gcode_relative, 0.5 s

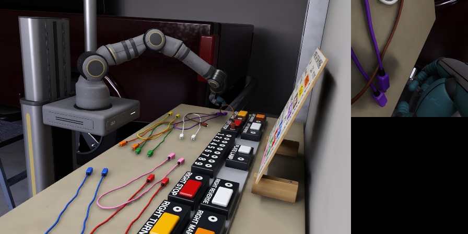R 481 456 48, 50 53 -69, -81 56 -17, 11, tips 14 23 91, 14 56 92, 5 36 62. Base. Camera 783 -1014 432, -33 90 -29, 93 36 6

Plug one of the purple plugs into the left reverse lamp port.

G91 G1 X-2.5 Y-1.8 Z-6.3 A0.7 B1.8 C0.0 S11.1
